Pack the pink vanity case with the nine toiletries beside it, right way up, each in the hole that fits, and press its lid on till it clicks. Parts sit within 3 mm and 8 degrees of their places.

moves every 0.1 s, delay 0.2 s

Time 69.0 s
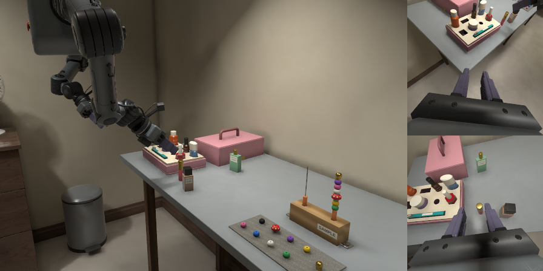C516 R471585513562568540554500416043e441490427 L392579589569568473463500407029e335513679

hold
hold
hold
R504508503500501500500
R508516505
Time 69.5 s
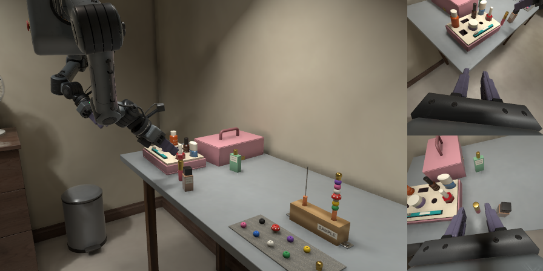C516 R472585512561568540554500416043e441489427 L393579589569568473463500407029e335513679

R511523508
R513526509
R512524508
R510520507
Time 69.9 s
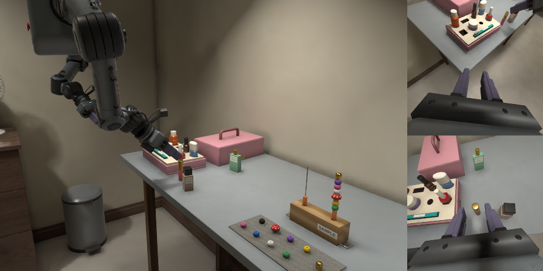C516 R475593514562568539553500415043e441497430 L393579589569568473464500407029e335513679

R507515504
R504510503500500500460
R503505501500500500460
R501502501500500500460
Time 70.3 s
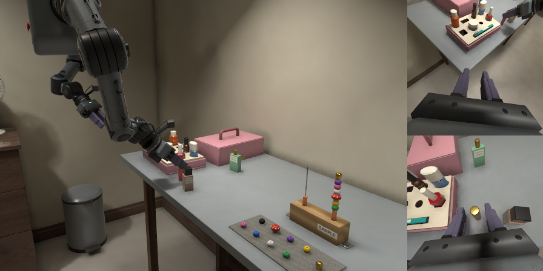C516 R479601517562568539553500415043e442503433 L393579589569568473464500407029e335513679

hold
R500500500500500500471
hold
hold
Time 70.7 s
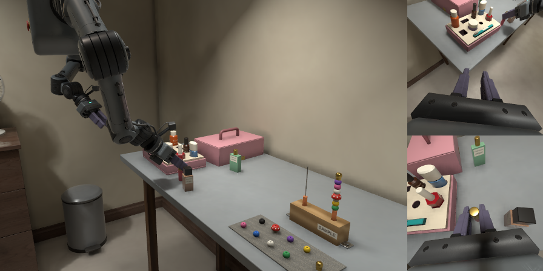C516 R480601517562568539553500415018e442503434 L393579589569568473464500407029e335513679

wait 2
R500488500
R499475501
R499463503
R499455507
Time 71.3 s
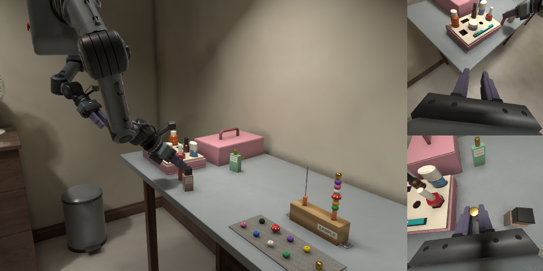C516 R480598517562568539553500415018e442500432 L392579589569568473464500407029e335513679

R497453516500499500500
R494457524500498500500
R491468534500497500500
R489479542500496500500e506523514
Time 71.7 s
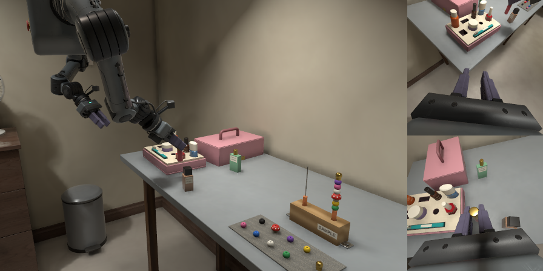C516 R479579522561568540554500416018e444491429 L393579589569568473463500407029e335513679

R488491549500496500500
R487500552500497500500
R487510549500497500500
R488518543501497500500
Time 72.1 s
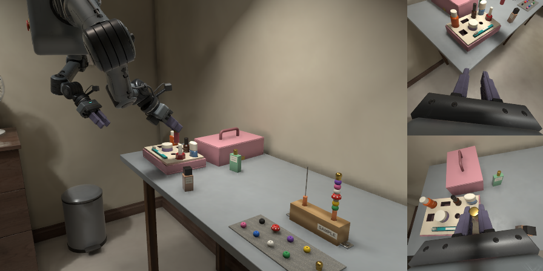C516 R474571541559569543559500419018e445507438 L393579589569568473464500407029e335513679

R492525530
R495528518500499500500
R497525508
R499517502500499500500
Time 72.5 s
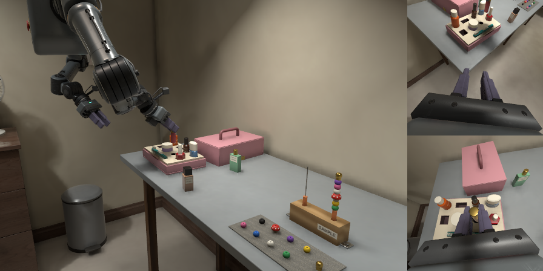C516 R470580558558568545561500421018e443522451 L393579589569568473464500407029e335513679

R500509500
hold
hold
hold
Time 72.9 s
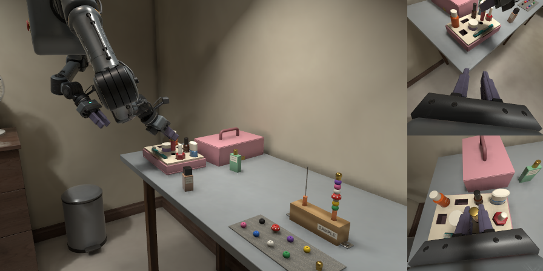C516 R470586559557568545562500421018e443524452 L393579589569568473464500407029e335513679

R500503499
R500506499
R500507500
R500506500
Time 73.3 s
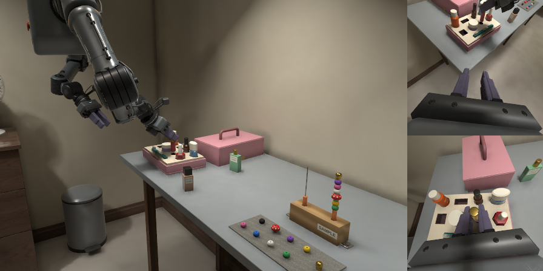C516 R470588559557568545562500421018e442524452 L393579589569568473464500407029e335513679

R500507500
R500508500
R500509500
R500510500
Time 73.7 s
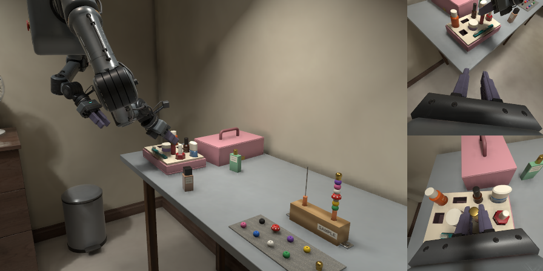C516 R470591559557568545562500421018e442525452 L393579589569568473464500407029e335513679

R500511500
R500511500
R500508500
R500505500
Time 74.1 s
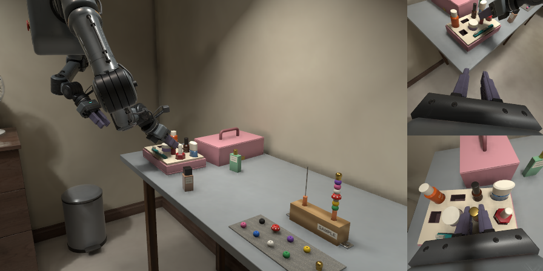C516 R470596559557568545562500421018e441526454 L393579589569568473464500407029e335513679

hold
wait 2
R500500500500500500517
hold
hold
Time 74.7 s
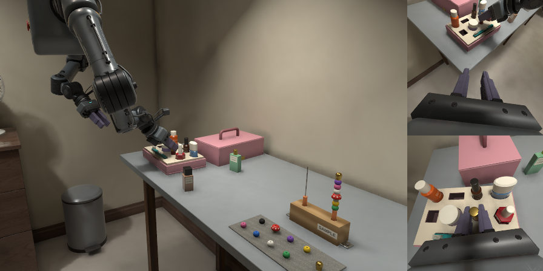C516 R470597559557568545562500421018e441526454 L393579589569568473464500407029e335513679

hold
hold
hold
R500494500
